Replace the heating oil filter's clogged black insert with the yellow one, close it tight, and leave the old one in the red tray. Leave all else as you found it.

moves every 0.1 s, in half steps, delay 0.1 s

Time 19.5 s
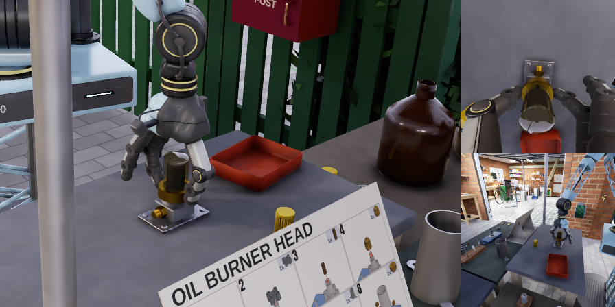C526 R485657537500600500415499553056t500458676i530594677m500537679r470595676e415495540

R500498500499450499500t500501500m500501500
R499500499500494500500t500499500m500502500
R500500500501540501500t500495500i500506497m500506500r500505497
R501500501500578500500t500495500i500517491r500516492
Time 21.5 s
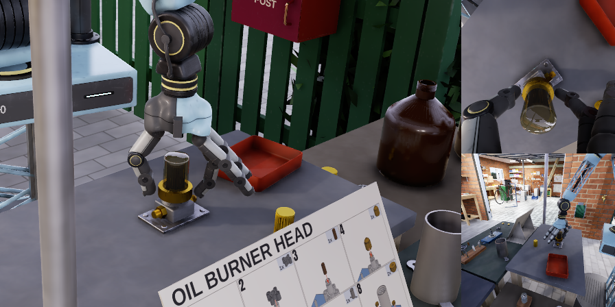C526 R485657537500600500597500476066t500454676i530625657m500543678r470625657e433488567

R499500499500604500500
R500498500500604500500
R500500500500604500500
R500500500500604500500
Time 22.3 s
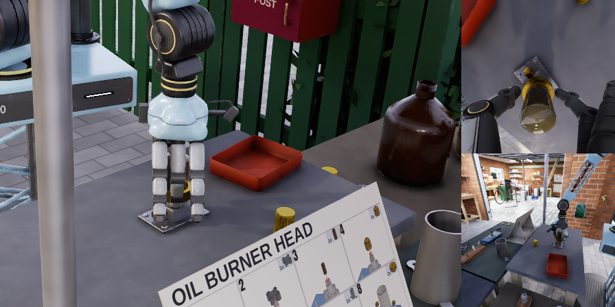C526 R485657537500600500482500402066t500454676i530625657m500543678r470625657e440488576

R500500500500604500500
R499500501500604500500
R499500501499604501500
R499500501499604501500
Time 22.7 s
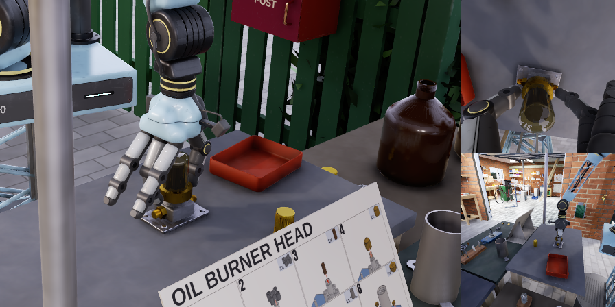C526 R485656537500600500425500434066t500454676i530625657m500543678r470625657e444489582

R500500500500604500500
R500500500500604500500
R500500500500604500500
R501500501500604500500
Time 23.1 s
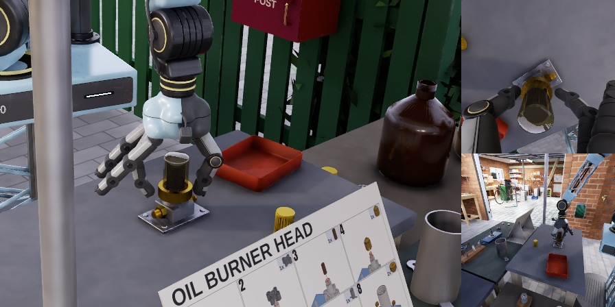C526 R485656537500600500401500512066t500454676i530625657m500543678r470625657e448490588

R500500500500604500500
R499500501500600500500t500503500m500497500
R499500501500586500500t500505500m500495500
R500500500499564501500t500505500m500495500
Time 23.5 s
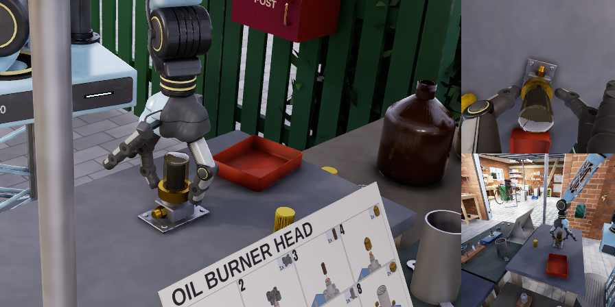C526 R485656538500600500432500574063t500455676i530625657m500542678r470625657e453492595

R501500499499534501500t500501500m500495500
R500500500500510500500m500495500
Rt500507499i500499501m500491498r500498502
Rt500518496i500496503m500476493r500495504
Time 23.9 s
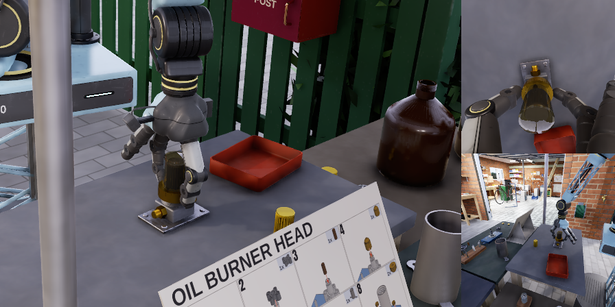C526 R485656537500600500444500583056t500457676i530624657m500536678r470624657e455492596

R500500500500494500500t500529491i500493506m500460484r500493506e506502505
R500500500500480500500t500532490i500492506m500456481r500492506e506502505
R500498500500458500500i500492506m500456482r500492506
R497498500500428500500t500530491i500492506m500458483r500492506
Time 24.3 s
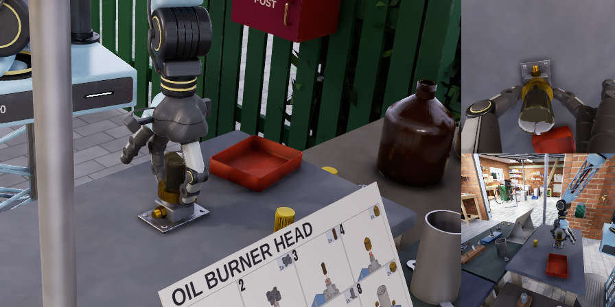C526 R485657537500600500437500578051t500460676i530617663m500535677r470617663e455493596

R497498500500404500500t500528492i500492505m500460485r500492505
R499498501500394500500i500492505m500461486r500492505
R499498501500394500500t500527492i500492505m500463486r500492505
R499498501500394500500t500526493i500492505m500463487r500492505
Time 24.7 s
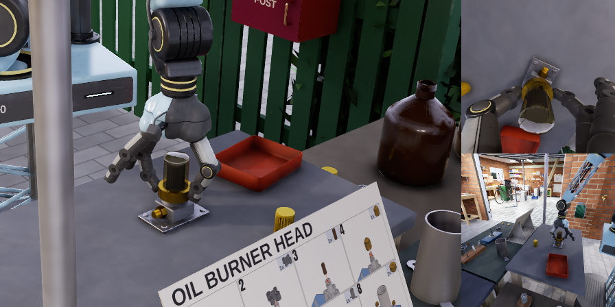C526 R485657537500600500402500522051t500460676i530608669m500535677r470608669e450490590

R499498501500394500500i500492505r500492504
R499498501500394500500i500493504r500492504
R499498501500394500500m500464487r500493504
R499498501500392500500
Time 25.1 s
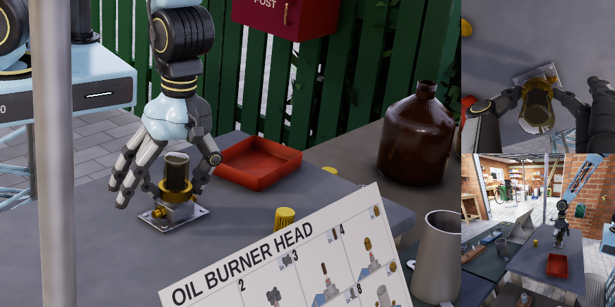C526 R485657537500600500414500450051t500460676i530599675m500535678r470599674e445489583

R499498501500392500500
R497496503501394501500
R496496502501394501500
R496496502500394500500
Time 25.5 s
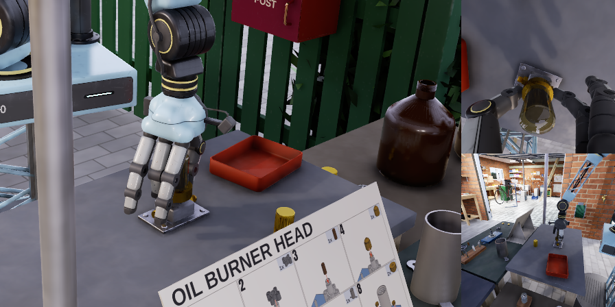C526 R486656537500600500472500404051t500461676i530598675m500535678r470595676e441488578

R496496502500396500500t500524494i500499500m500465488r500499500
R497496500500398500500
R497496500501398501500t500523494i500498500m500465488
R497496500500398500500t500522494i500498501m500466488
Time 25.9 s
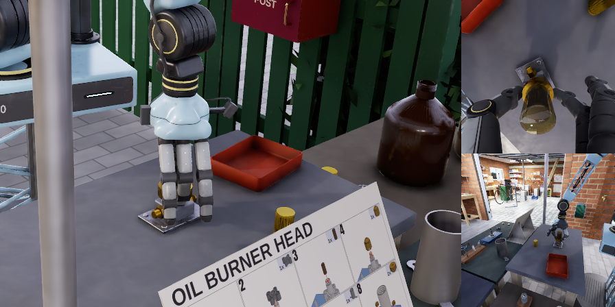C526 R486656537500600500544500410052t500461676i530597676m500536678r470594677e438488573

R497496500500398500500m500466489
R497496500500398500500m500467489
R497496500501398501500
R497494500501398501500
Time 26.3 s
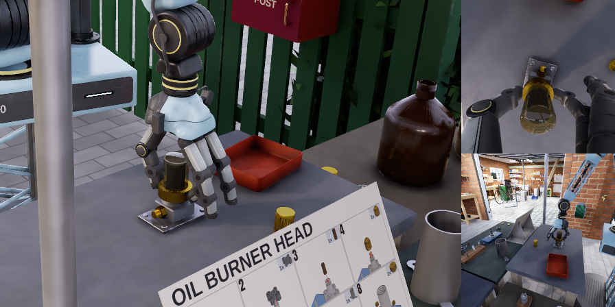C526 R486656537500600500593500462052t500461676i530595676m500536678r470594676e434488568

R497494500500398500500
R497494500500398500500t500521494m500468489
R499494499500398500500
R500498500500400500500
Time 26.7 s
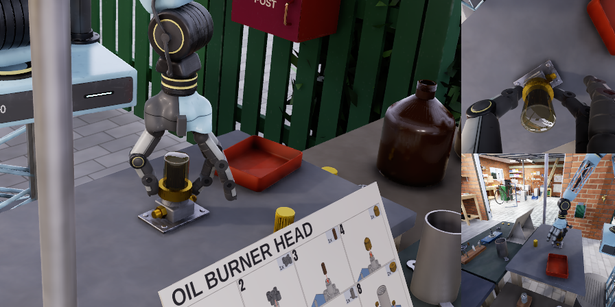C526 R485656537500600500594500534052t500461676i530595676m500536678r470594676e430488563

R500500500500400500500
R499498501500400500500m500466489
R499498499500398500500
R499498499500396500500
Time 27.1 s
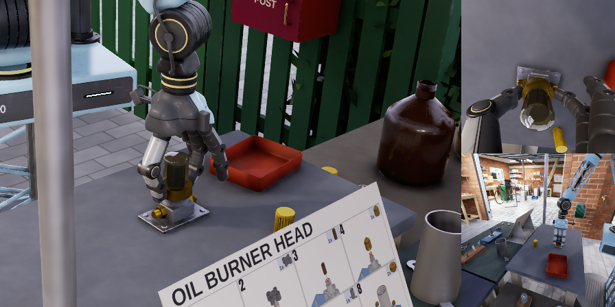C526 R485655537500600500540500592052t500461676i530595676m500536678r470594676e426489558

R500498500500394500500m500467489
R500498500500396500500
R500500500500396500500
R500500500500396500500
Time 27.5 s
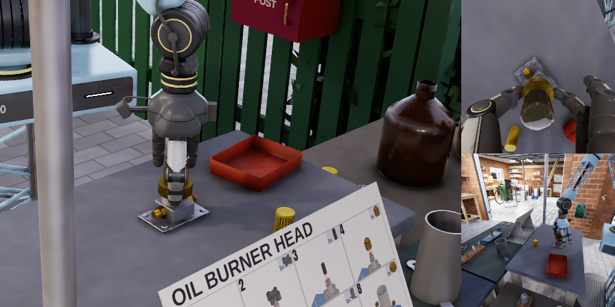C526 R485655537500600500475500597052t500461676i530595676m500536678r470594676e421491551

R500498500500394500500
R497498500500396500500e475510467
R499498499500404500500
R500498500500416500500
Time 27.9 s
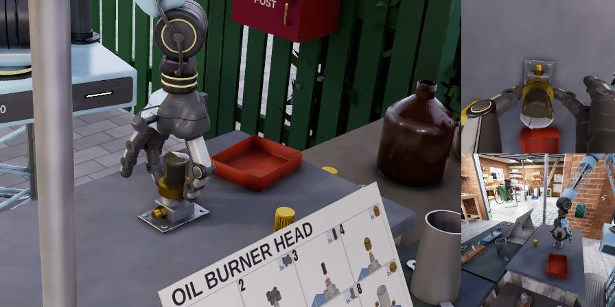C526 R485655537500600500416500554052t500461676i530595676m500536678r470594676e416493543

R500498500500442500500
R499498501500472500500
hold
hold
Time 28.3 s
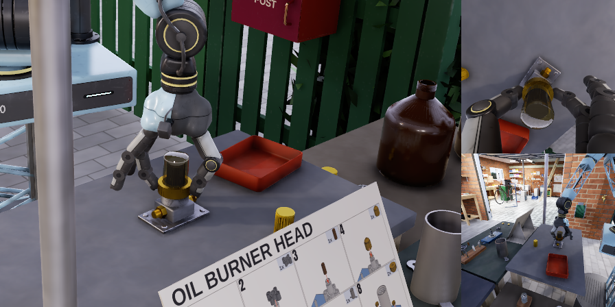C526 R485655537499600500402499521052t500461676i530595676m500536678r470594676e414495540

hold
R500504500t500511498m500482496
R500506500t500501500m500499500e496508486
R499506501t500499500m500501500e492510479
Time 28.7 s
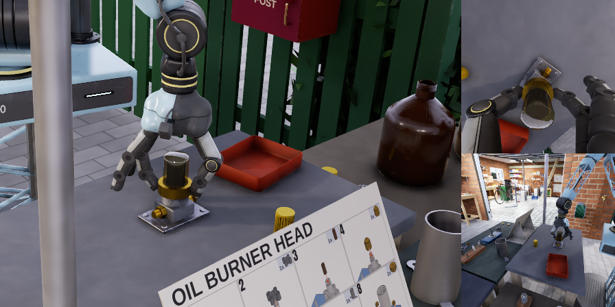C526 R485656537499600500402499521053t500460676i530595676m500536678r470594676e414495539

Re490508481
R499494501t500500499m500501500e488506487
R500482500500502503500t500500499e481504491
R499464499502508504500t500496500i500502499m500505500r500502499e473498497
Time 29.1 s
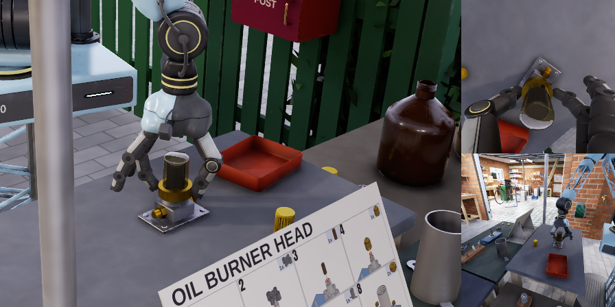C526 R485655537498600500402499522057t500457676i530595676m500538678r470594676e411497536

R500454500502514504500t500499500i500510495m500503500r500510495e471490512
R500456500502518504500i500513493m500502500r500514493
R501468501502516504500t500502501i500527481m500497500r500528481
R501484499502510504500t500505501i500522484m500493500r500523484
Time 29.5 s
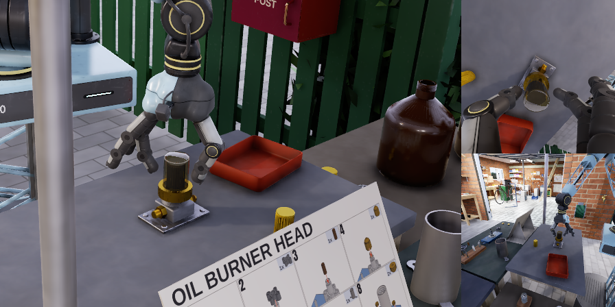C526 R485646537496600501405495532060t500456676i530608669m500540678r470609669e407494539

R500496500501504501500t500508500m500490500
Rt500511500m500489500
Rt500511500m500494500
Rt500505500m500496500
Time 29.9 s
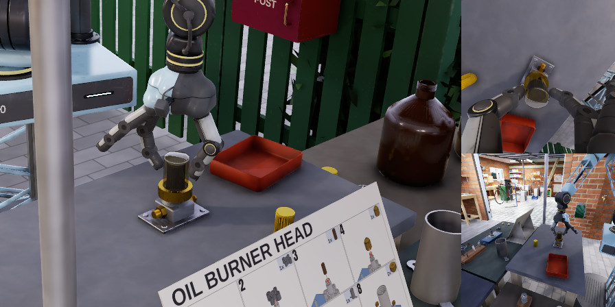C526 R485646537495600502406495534041t500465676i530624657m500530679r470625657e407494539

Rt500504499m500492498r500499501
Rt500513496i500495505m500476492r500495504
Rt500522492i500493506m500465485r500493506
Rt500521493i500493506m500468487r500493506
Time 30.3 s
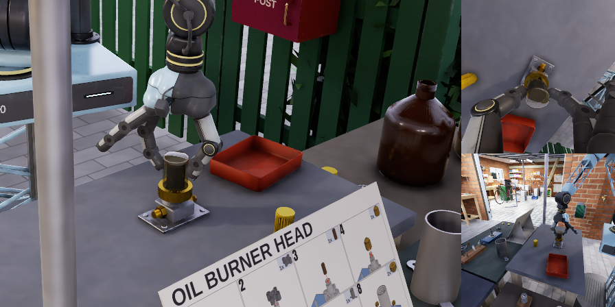C526 R485646537495600502406495534038t500466676i530621660m500528678r470621660e407494539

Ri500492506m500469488r500492506
Rt500519494i500492506m500471489r500492506
R500494500500498500500i500492506r500492506
R500490500500494500500t500518495i500492505m500472490r500492505
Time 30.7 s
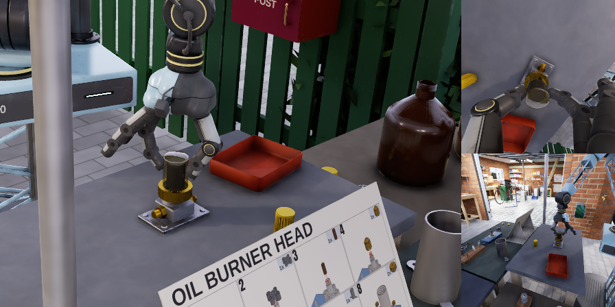C526 R485645537495600502406495534037t500467676i530612667m500528678r470612667e407494539

R500488500500490500500i500492505m500473490r500492505e490500496
R500492500500488500500i500493504r500493505e486506485
R500490500500488500500i500492504r500492504e482508481
R500482500500488500500t500517495m500474491r500495503e478508483
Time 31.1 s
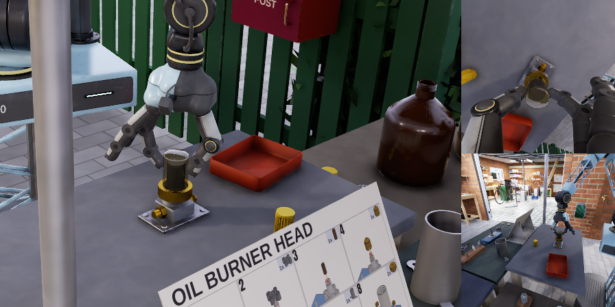C526 R485643537495600502403495525038t500467676i530602673m500528678r470602674e404495537

R500466500500492500500i500494503m500475491r500500499e465506488
R500450500i500494503r500498501e455504490
R500432500500504500500t500516495m500476492e443506489
R497424495500510500500e435514480
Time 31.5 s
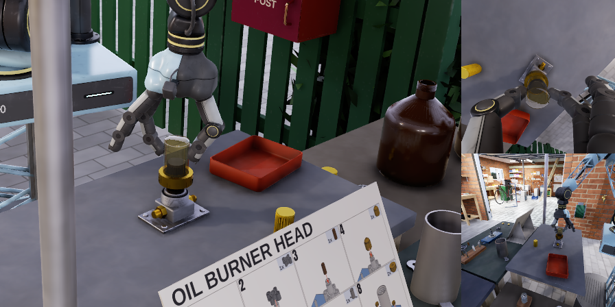C526 R485634537495600501403495524038t500467676i530596676m500528678r470600674e396496535

R481430473500518500500e425522473
R467444447500522500500e414532464
R452468422501524501500e419532471
R444498410501524501500e435522482
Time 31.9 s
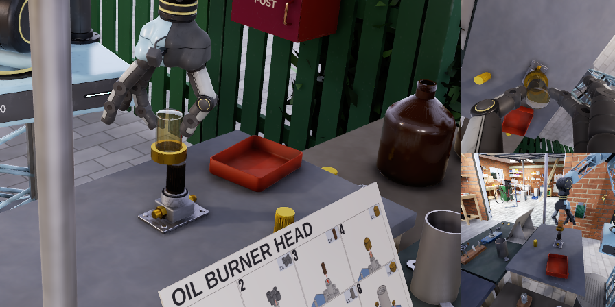C526 R478623525495600502408495539038t500467676i530595676m500528678r470598675e379502529

R448536417500524500500e462516485
R458568433500524500500e490518478
R475596459500522500500e518522468
R488608481499522501500e537524461
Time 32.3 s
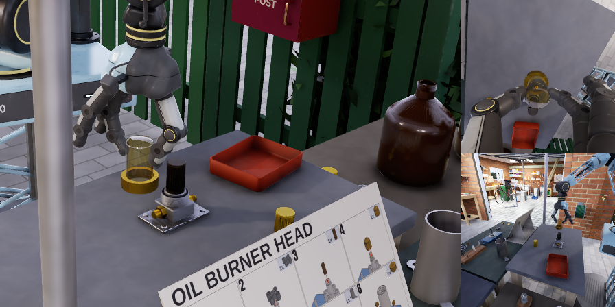C526 R471635514496600504415495552038t500467676i530595676m500528678r470598675e375506524

R496606496497518500500
R500594500497512500500
R499568501
R501544501
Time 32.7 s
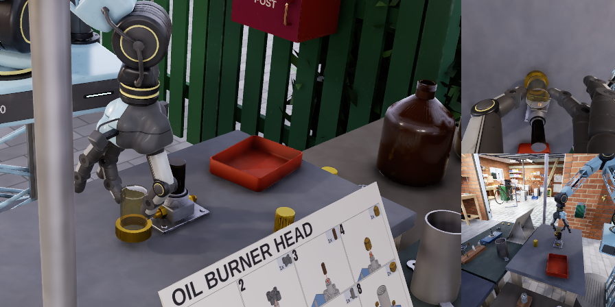C526 R470655513496600503420495560038t500467676i530595676m500528678r470598675e383512516

R499528501
R499522501
hold
R501504501
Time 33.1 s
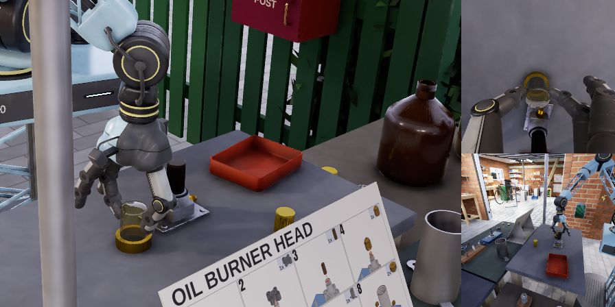C526 R470658513496600503420495559038t500467676i530595676m500528678r470598675e386513514

R500502500
R500502500
Rt500512497m500481494r500499500
Rt500504499m500493498r500499500
R500500500t500499500m500500501r500501500
Rm500501500r500501500
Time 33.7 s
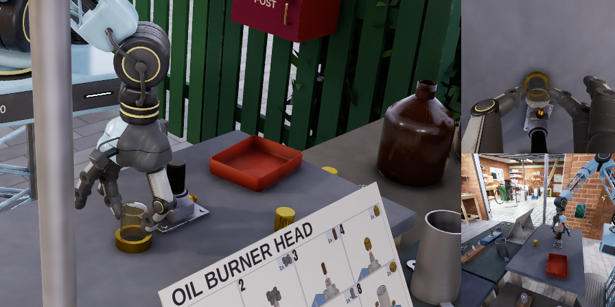C526 R470658513496600503420495559041t500465676i530595676m500529678r470599675e386513514

Rt500499500
Rm500501500
R500496500t500497500m500502500
R500478500t500493500i500510495m500508500r500508495
R500456500t500492500i500517491m500509500r500514491
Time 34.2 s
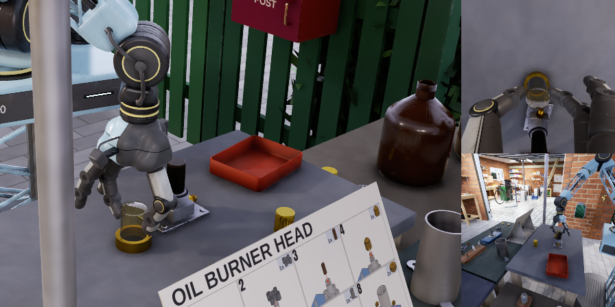C526 R470657513496600503420495559046t500463676i530596676m500532679r470600675e385512515

R500428503500496500500t500495500i500517490m500506500r500515490
R503412505501492499500t500499500i500516489r500516489
R513410522500486500500t500501500i500513490r500514490e470474537
R525422541501480501500i500512491r500510492e487480526
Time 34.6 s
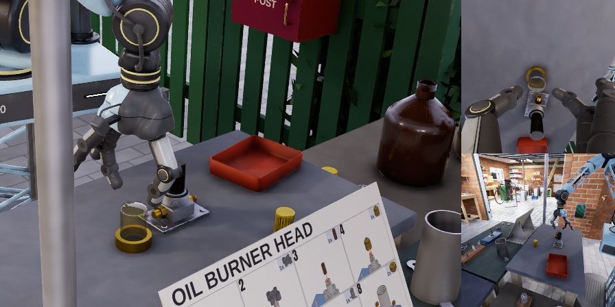C526 R471641515496600502417496555056t500459676i530617664m500538679r470619662e379506523

R542448561501476501500
R551476578501474501500r500502498
R555502586500474500500i500501499r500505496
R551518581501476499500t500502500m500497500r500504496
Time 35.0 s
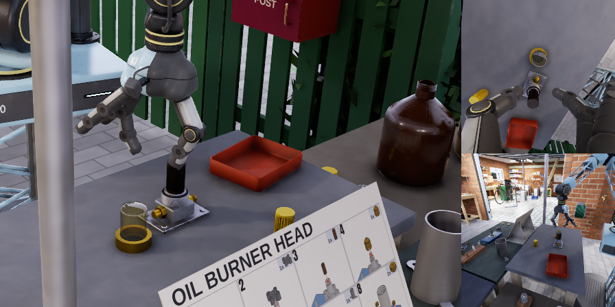C526 R482635532495600501407495538056t500459676i530624658m500538679r470623659e386504525

R534542555501478499500t500501500m500499500
R516562527503484500500t500507499i500498502m500489498r500499501
R503562508503492500500t500501500i500501499m500498500r500501499
R501544501t500504500m500496500
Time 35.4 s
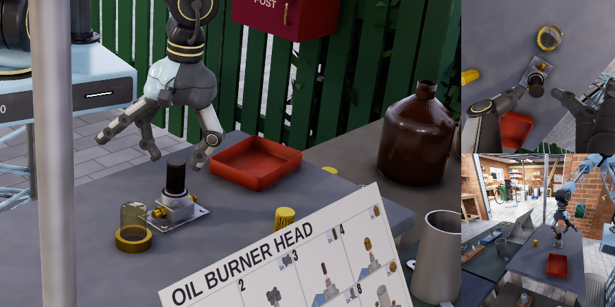C526 R485646537495600502404494529046t500463676i530624658m500532678r470624658e396508519

R500522500t500506500i500501499m500496500
R500508500t500509500m500492500
Rt500511500m500489500
Rt500511500m500495500
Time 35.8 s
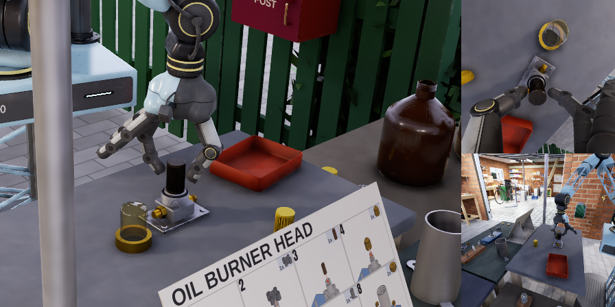C526 R485648537495600502404495529033t500470676i530623659m500526678r470625657e398509517

Rt500501500m500495500
Rt500506498i500501499m500489497r500498502
R497500500t500517493i500498502m500472488r500494505
Rt500529487i500494505m500458477r500493506
